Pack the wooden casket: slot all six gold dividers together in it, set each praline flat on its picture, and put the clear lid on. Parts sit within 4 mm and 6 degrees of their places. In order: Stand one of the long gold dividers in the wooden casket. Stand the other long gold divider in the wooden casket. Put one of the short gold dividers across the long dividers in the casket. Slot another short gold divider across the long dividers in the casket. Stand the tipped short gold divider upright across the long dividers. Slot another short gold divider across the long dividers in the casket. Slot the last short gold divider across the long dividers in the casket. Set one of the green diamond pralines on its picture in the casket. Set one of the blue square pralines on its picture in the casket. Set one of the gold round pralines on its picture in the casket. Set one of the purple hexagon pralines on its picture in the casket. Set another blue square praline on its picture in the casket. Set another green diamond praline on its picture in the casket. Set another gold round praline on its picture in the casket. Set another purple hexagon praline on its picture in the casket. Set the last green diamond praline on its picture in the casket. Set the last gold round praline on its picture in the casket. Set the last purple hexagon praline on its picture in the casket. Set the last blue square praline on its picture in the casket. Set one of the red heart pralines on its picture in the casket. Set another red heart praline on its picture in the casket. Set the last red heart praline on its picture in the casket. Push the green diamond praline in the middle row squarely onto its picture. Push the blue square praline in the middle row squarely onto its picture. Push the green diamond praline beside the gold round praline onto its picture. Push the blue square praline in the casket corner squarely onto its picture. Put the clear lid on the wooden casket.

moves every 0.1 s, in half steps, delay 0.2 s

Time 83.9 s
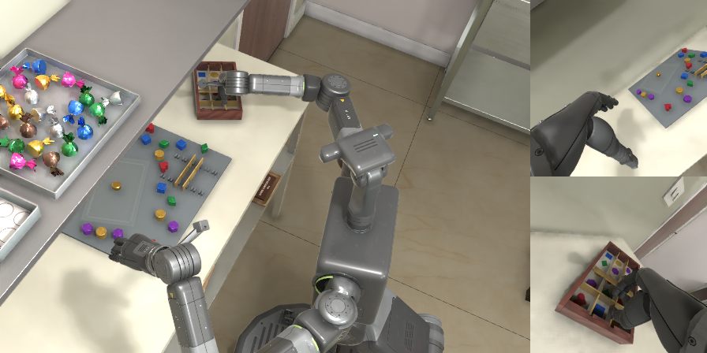C551 R513859622498599513489487599022t515529624i523565625m507567626r490540566l479539559e596819595 L470808430499598518582511444096t515512623i521394624m504394625r487393622l472396602e517812353

R484500540537504505500m500498500
R487508533532504503500
R492510523524502502500e486504497
R495512513514500501500
R499510506506500501500
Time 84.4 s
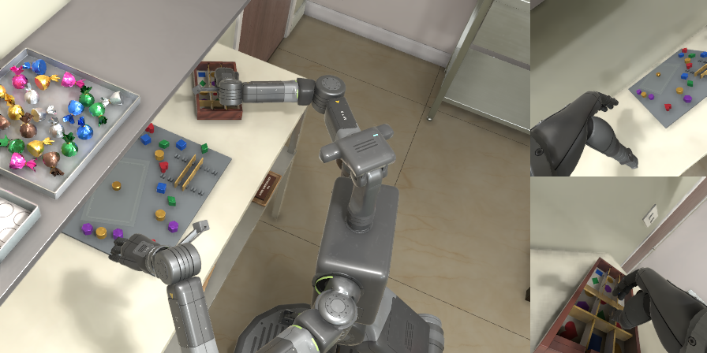C551 R509860632497592539492461592020t515529624i523565625m507564625r490540566l479539559e592821594 L470808430499598518582511444096t515512623i521394624m504394625r487393622l472396602e517812353

R502516502
R502514504
R500512504
R500508504
R500504502
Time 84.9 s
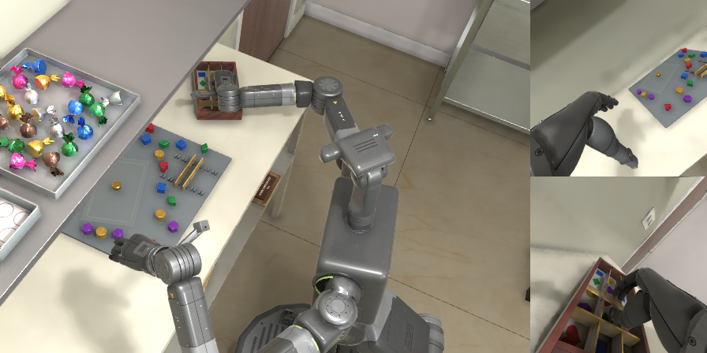C551 R509863633497591541492458591020t515529624i523565625m507564625r490540566l479539559e592822594 L470808430499598518582511444096t515512623i521394624m504394625r487393622l472396602e517812353

hold
R502498500
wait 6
R502496498t500504500i500495500m500495500
R502494498
Rt500504500i500495500m500495500
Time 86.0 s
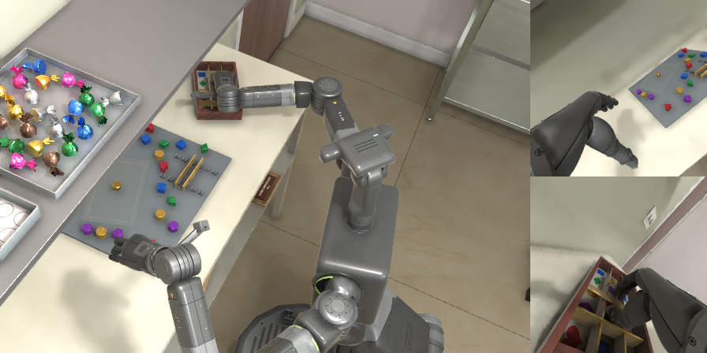C551 R509864634497591541492459591016t515531624i523562626m507562626r490540566l479539559e592822594 L470808430499598518582511444096t515512623i521394624m504394625r487393622l472396602e517812353

Rt500504500i500495500m500494500
Rt500504500i500495500m500495500
R502496500496500500500t500504500i500495500m500494500
R502496500490500499500t500499500i500494500m500499499
R502496502484500500500t500501500i500497500m500498499
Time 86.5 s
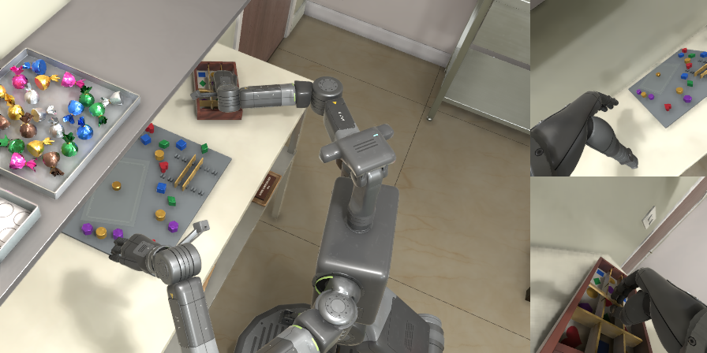C551 R509864634497591541492459591005t515535624i523556626m507555626r490540566l479539559e592822594 L470808430499598518582511444096t515512623i521394624m504394625r487393622l472396602e517812353

R500496500476500498500t501506498i500498498m499497498r500500499
R500494502472500499500t501511497i499497498m499494498r500500497l501500498
R500494502470500499500t501513496i499495497m499494497
R502494502472500499500t501510497r500500497l501501497
R502496500476500498500i499493497m500494497r500500497l501500497
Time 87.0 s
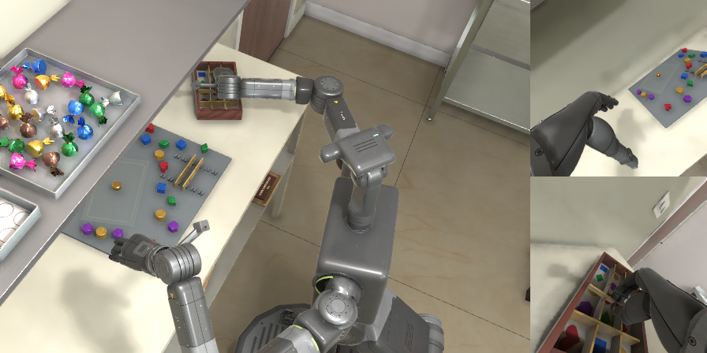C551 R509863634498598522492478597000t515539623i524554625m506553625r490540564l479539558e591820594 L470808430499598518582511444096t515512623i521394624m504394625r487393622l472396602e517812353

R502496500482500498500r500500497
R502496500490500499500i498494498r500500497l500500498
Rt500509497r500500497l500500498
R500496498
Rr500501498l500501498
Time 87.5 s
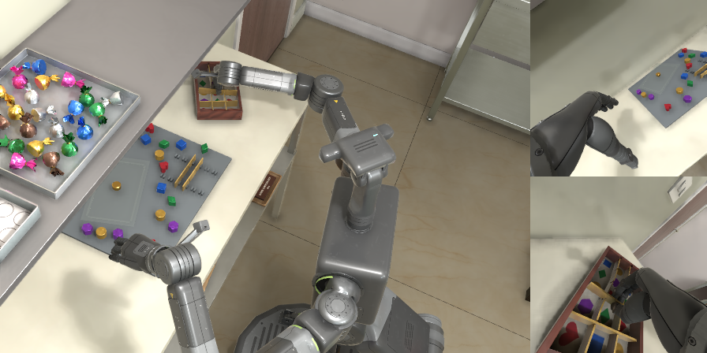C551 R509863634499600508492492599000t515539624i523553625m506552625r491540559l479539554e591820594 L470808430499598518582511444096t515512623i521394624m504394625r487393622l472396602e517812353

hold
hold
Ri499495498r499501498l500501499
hold
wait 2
Rr500502499l500501499
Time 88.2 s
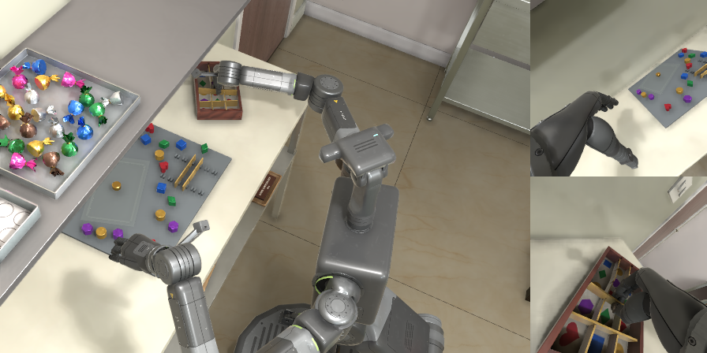C551 R509863634499600508492492599000t515539624i523553625m506552625r490542556l478542551e590820594 L470808430499598518582511444096t515512623i521394624m504394625r487393622l472396602e517812353

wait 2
R502498500498494500500
R502496502494488503500
R502498502494488503500
R502498500494492503500
R502502500
R502502500498498500500
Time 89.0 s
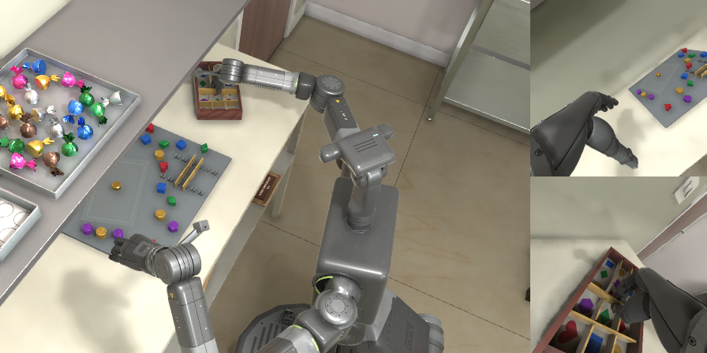C551 R509863634498600505486495599000t515539624i523553625m506552625r490543556l478542551e592820594 L470808430499598518582511444096t515512623i521394624m504394625r487393622l472396602e517812353

R502504498
R502504498
R502504498
hold
hold
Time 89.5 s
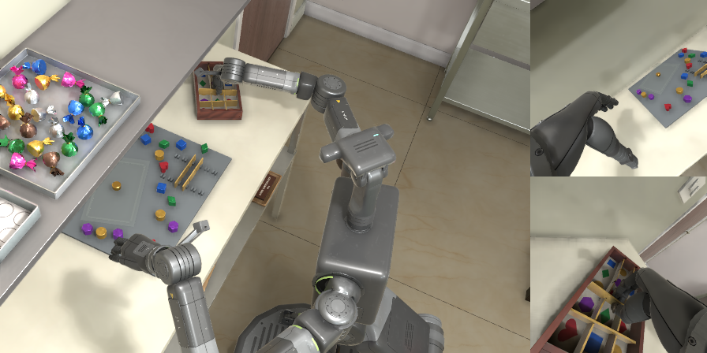C551 R509864634497600504485496599000t515539624i523553625m506552625r490543556l478542551e593820595 L470808430499598518582511444096t515512623i521394624m504394625r487393622l472396602e517812353

hold
R502498498
hold
hold
R500502498
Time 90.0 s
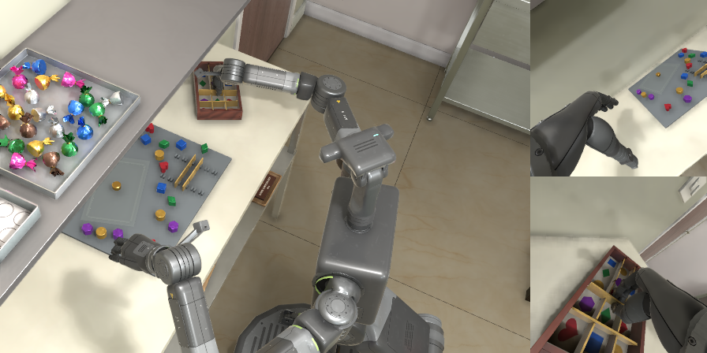C551 R509865634497600504485496599000t515539624i523553625m506552625r490543556l478542551e593820595 L470808430499598518582511444096t515512623i521394624m504394625r487393622l472396602e517812353

R500506498
R500510498
R500510498
R500508498
R502504498
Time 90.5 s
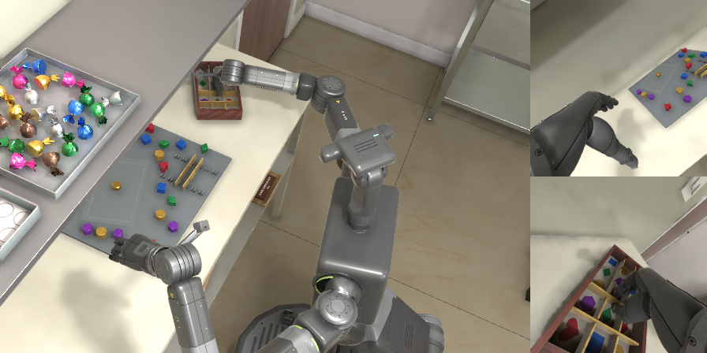C551 R509867634497600504485496599000t515539624i523553625m506552625r490543556l478542551e593821594 L470808430499598518582511444096t515512623i521394624m504394625r487393622l472396602e517812353

hold
Rt499509497i500496499m499494497
hold
hold
Rt500504499i499498499m500497499
Rt501500500i499500500m501500500
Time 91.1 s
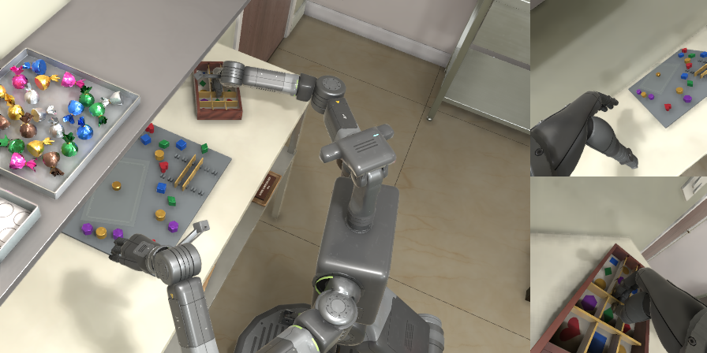C551 R509867634497600504485496599001t515538624i523554625m507553625r490543556l478542551e593821594 L470808430499598518582511444096t515512623i521394624m504394625r487393622l472396602e517812353

Rt500499500i499501500m500501500
Rt500498500i500502500m500502500
Rt500498500i500502500m500502500
Rt500497500i500503500m500503500
Rt500497500i500503500m500503500
Ri500504500m500505500r500498504l500498504
Ri501504500l500499503
Rr500498507l501498506
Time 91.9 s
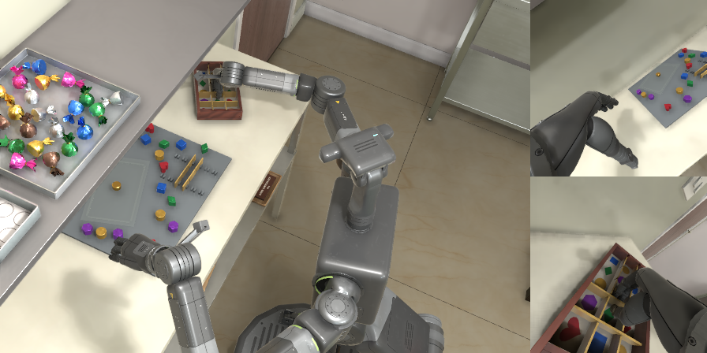C551 R509868634497600504485496599008t514534624i523558625m506557625r490543556l478542551e593821594 L470808430499598518582511444096t515512623i521394624m504394625r487393622l472396602e517812353

Rt501499500m500502500r500499505l500500503
R500494498r500500503l500500503
R500492498r500500502l500500502
R500490498r500500502
R502484500
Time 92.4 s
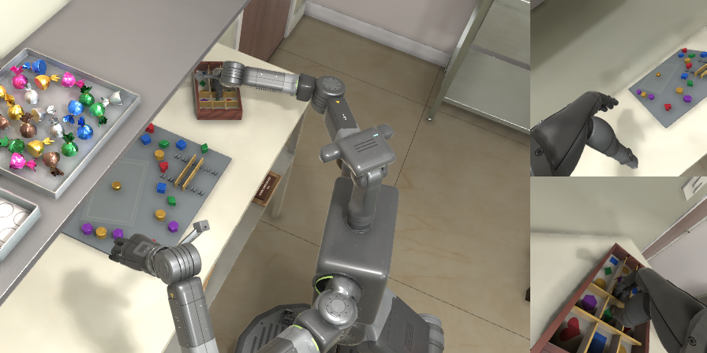C551 R508867634497600504485496599013t515533624i524561625m506561625r490541563l478540557e593821594 L470808430499598518582511444096t515512623i521394624m504394625r487393622l472396602e517812353

R502476498r500500502l501500501
R501460494502498500500e500484502
R501442486502496500500e502478502
R497434466502490500500l500499501
R492442440502482500500
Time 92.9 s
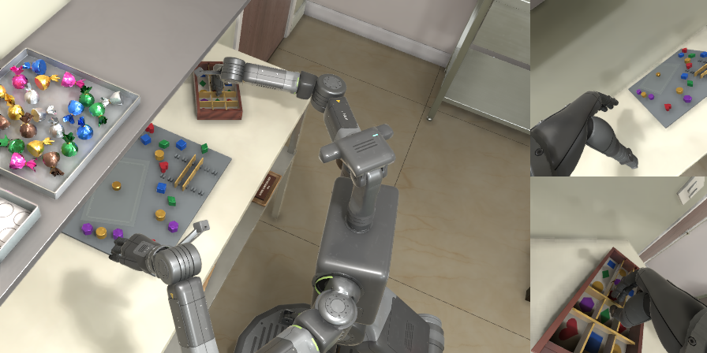C551 R508860633498600504483495599013t515533624i524561625m506561625r490540566l479540559e593818595 L470808430499598518582511444096t515512623i521394624m504394625r487393622l472396602e517813353

R488464411504472500500
R486482389506466501500
R482494371506460501500
R479498363506458501500
R479498359506456503500e494498499
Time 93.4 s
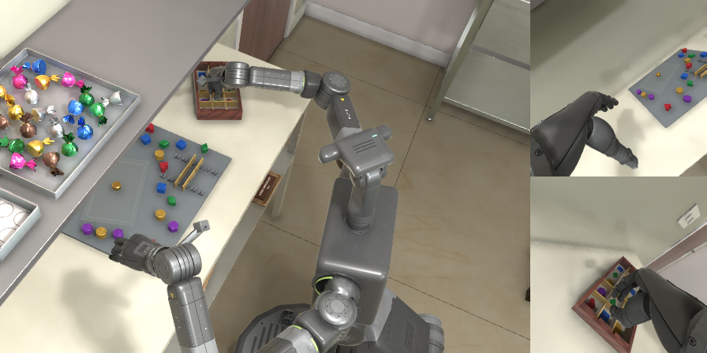C551 R504852608495600508457491590013t515533624i524561625m506561625r490540566l479539560e595817595 L470808430499598518582511444096t515512623i521394624m504394625r487393622l472396602e517813353

R481500361506456503500e486496497
R481498361504456504500e478496496
R481500363504456502500
R479500363504456504500
R481504363505456506500
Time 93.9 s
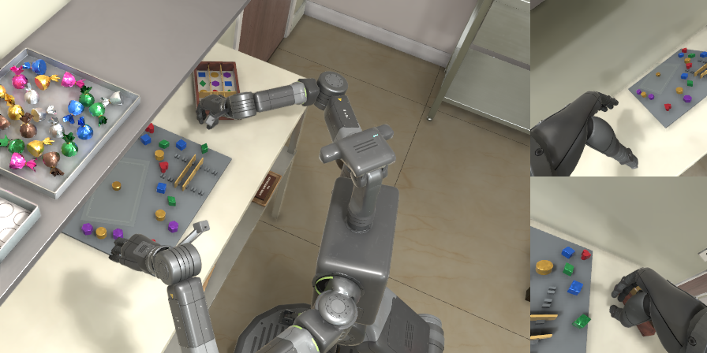C551 R499852577489599510431485570013t515533624i524561625m506561625r490540566l479539560e591817594 L470808430499598518582511444096t515512623i521394624m504394625r487393622l472396602e517812353

R484510371503460506500e453506486
R485522387502464504500e452508484
R488530413502472504500e460510486
R493528442500482502500
R497516468500490502500
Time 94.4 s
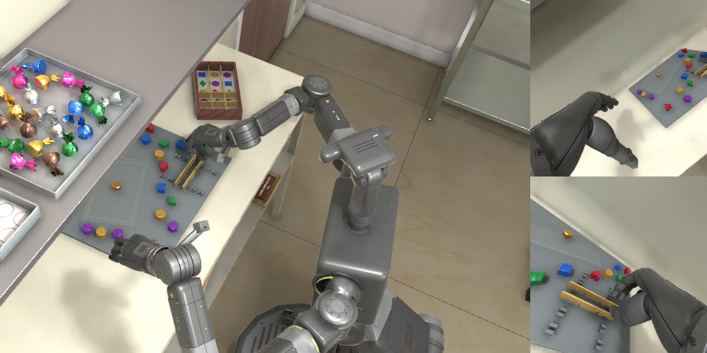C551 R495857548483598510412480544013t515533624i524561625m506561625r490540566l479539560e579819591 L470808430499598518582511444096t515512623i521394624m504394625r487393622l472396602e517812353

R501506488
hold
hold
hold
hold
hold
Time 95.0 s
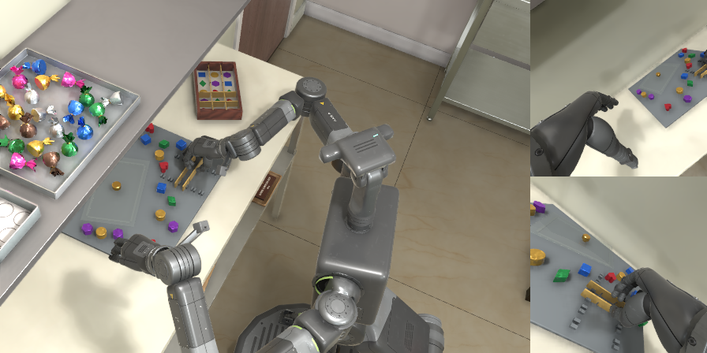C551 R494859544482598509411480540013t515533624i524561625m506561625r490540566l479539560e577820590 L470808430499598518582511444096t515512623i521394624m504394625r487393622l472396602e517812353

R502498502
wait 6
R502508500
R500520500
R500528500498500500500
R500526500
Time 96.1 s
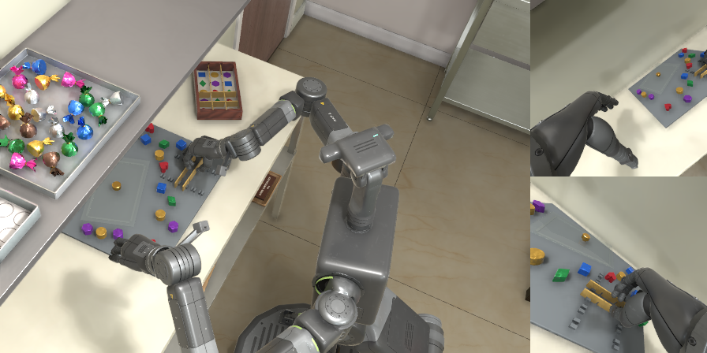C551 R494862544482598509411480540013t515533624i524561625m506561625r490540566l479539560e578821590 L470808430499598518582511444096t515512623i521394624m504394625r487393622l472396602e517812353

R502520500
R502512500
R502504500
hold
hold
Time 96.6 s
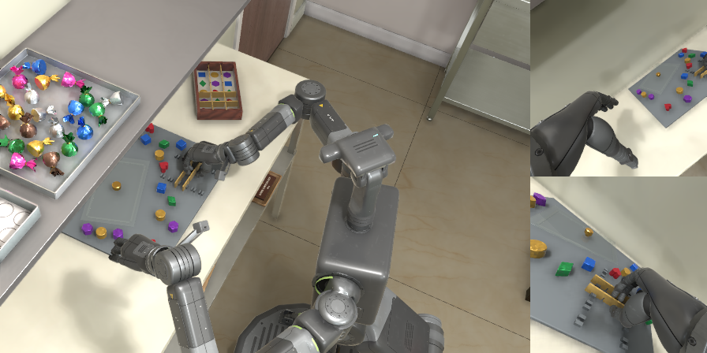C551 R494866544481598508411480540013t515533624i524561625m506561625r490540566l479539560e578823590 L470808430499598518582511444096t515512623i521394624m504394625r487393622l472396602e517812353

hold
hold
hold
hold
R500498502497500492500t500501500i500498500m500498500
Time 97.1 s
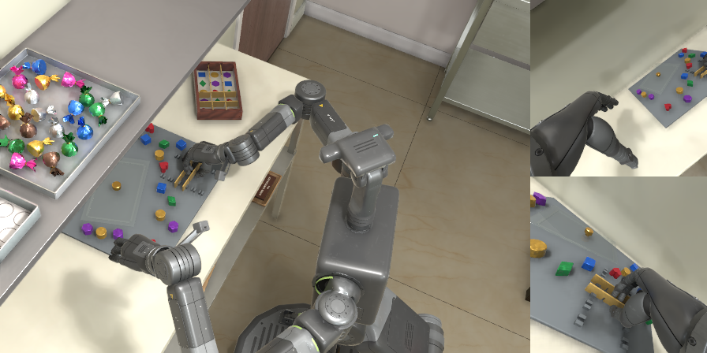C551 R494866544481598508411480540013t515533624i524561625m506561625r490540566l479539560e578823590 L470808430499598518582511444096t515512623i521394624m504394625r487393622l472396602e517812353

R498498502495500486500t500503500i500496500m500496500
R494498503493500485500i500495500
R496498502493500487500i500495500m500496500
R498500500495500490500t500503501i500495500m500497501
Ri500495500m500497501
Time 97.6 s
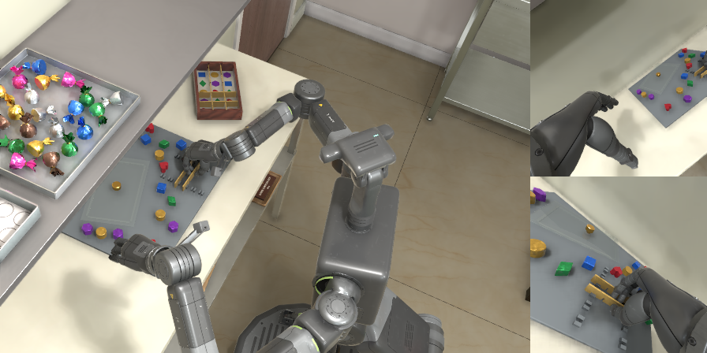C551 R493865545491600504409490541005t515536624i524555625m506556624r490540566l479539560e576822590 L470808430499598518582511444096t515512623i521394624m504394625r487393622l472396602e517812353

R502502500t500503501i500496500m500496501
R502500500t500501499i499499499m500501500
R502490500t500506498i499498499m500499499r500500499l500500499
R502474500t501511496i498496498m500498498r500500497l501500497
R502446504t501513495i498494498m500495497
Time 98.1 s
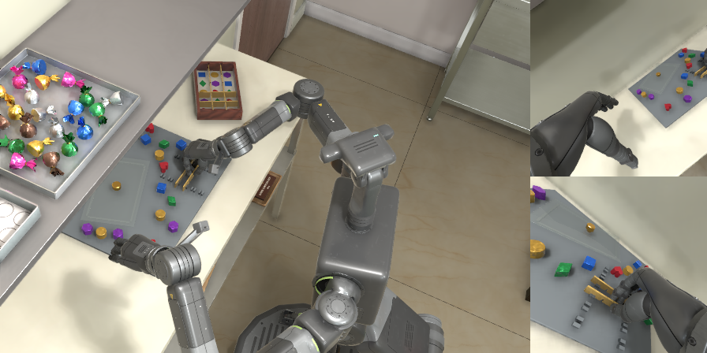C551 R493865545492600503409492541001t515537624i524553625m506554625r490540566l478539559e576822589 L470808430499598518582511444096t515512623i521394624m504394625r487393622l472396602e517812353

R505426512500502500500t501512496r500500497e502466502
R507428531500510500500i499493497m499494497r500500497l501501497e511466505
R509446553500516500500m499495498e523476510
R514472581500524500500r500500497e538490515
R516488603500530500500i498494498r500500497l500500498e546498516
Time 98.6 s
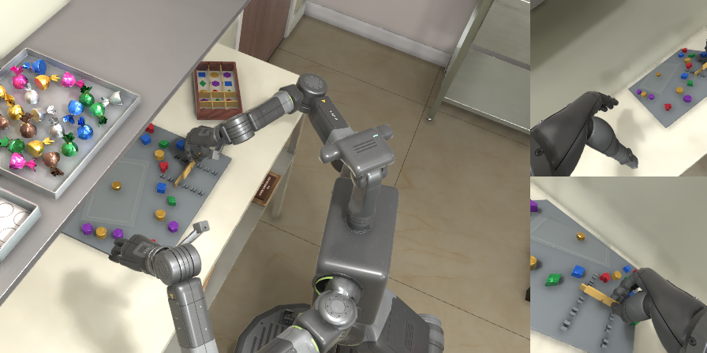C551 R494851550493600504412492546000t515539624i524552625m506553624r490540561l479540555e578816590 L470808430499598518582511444096t515512623i521394624m504394625r487393622l472396602e517812353

R519496615500534500500e545502514
R517498617500534500500r500501497l500500498e543502512
R519500619500536500500e539504510
R517498617502536500500e531502507
R519498617502534500500r499501499l500501499e527500506
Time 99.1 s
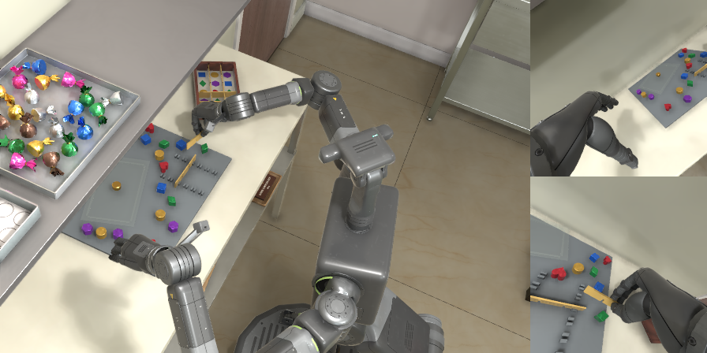C551 R498850578494600505428492569000t515539624i523552625m506553625r490541557l479540552e589816594 L470808430499598518582511444096t515512623i521394624m504394625r487393622l472396602e517812353

R517496619502534500500e522498504
R519498619500534500500e514500503
R517498615500536500500r500501499l500501499e508500501
R517500617502536500500
R517496617502536502500
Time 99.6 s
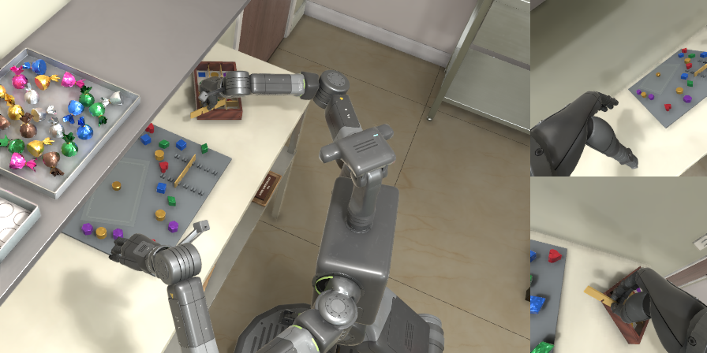C551 R502850607496600506451493587000t515539624i523552625m506553625r490542556l478541551e594816595 L470808430499598518582511444096t515512623i521394624m504394625r487393622l472396602e517812353

R517498617502534502500
R519500615500534500500
R516512603502532500500
R514522587502528500500e473500494
R510524563502520500500
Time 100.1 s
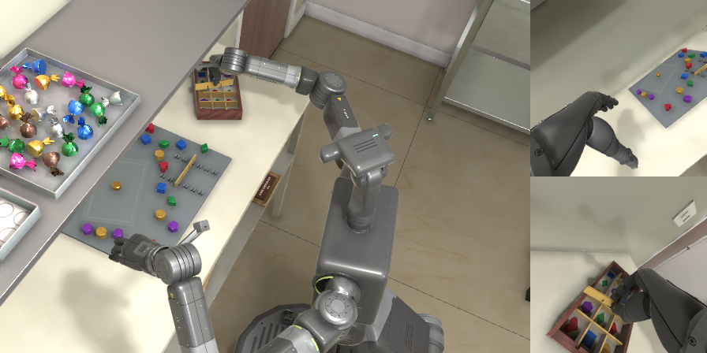C551 R506852638499600507481493598000t515539624i523552625m506553625r490542556l478542551e590816594 L470808430499598518582511444096t515512623i521394624m504394625r487393622l472396602e517812353

R506518542502512500500
R501510516
R502502504
hold
hold
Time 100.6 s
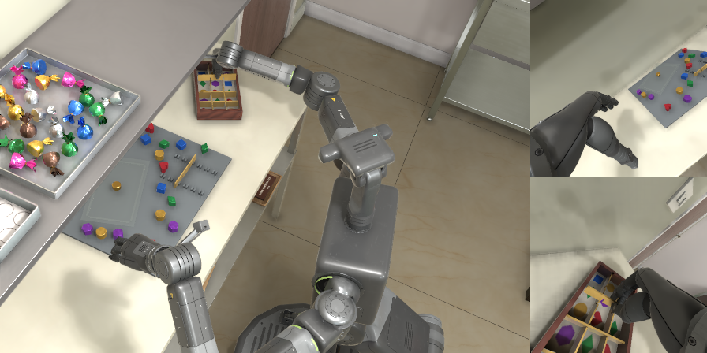C551 R507855646499600508488492599000t515539624i523552625m506553625r490542556l478542551e587817593 L470808430499598518582511444096t515512623i521394624m504394625r487393622l472396602e517812353

hold
hold
R499496494
hold
hold
hold
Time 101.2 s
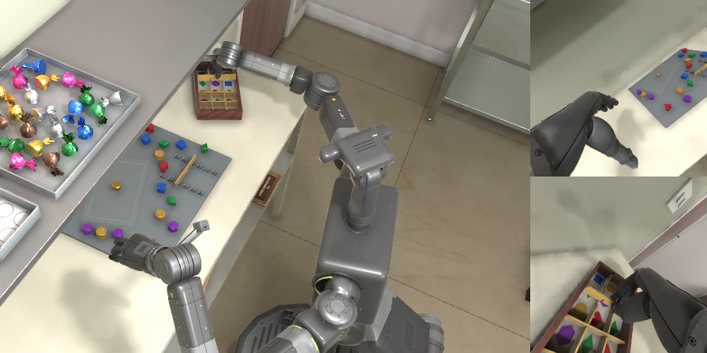C551 R507855645499600508488492599000t515539624i523552625m506553625r490542556l478542551e587817593 L470808430499598518582511444096t515512623i521394624m504394625r487393622l472396602e517812353

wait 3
R502496500500504498500
R502494500501506494500
R502496500501506494500
R500498498502504496500
R502504498
R502506498
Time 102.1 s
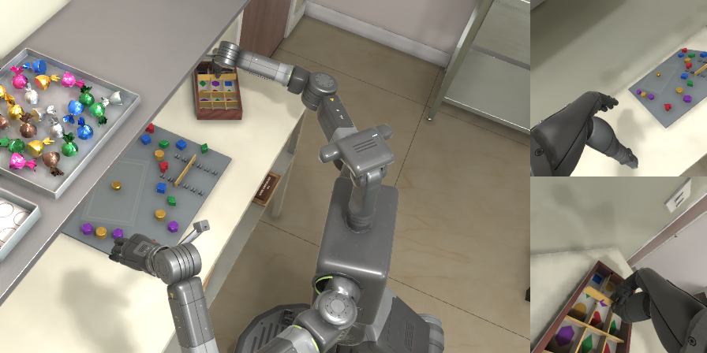C551 R507855645503600509491492599000t515539624i523552625m506553625r490542556l478542551e584816593 L470808430499598518582511444096t515512623i521394624m504394625r487393622l472396602e517812353

R500508498
R498506498
R502508498499500506500
R506506499499500512500
R506504499
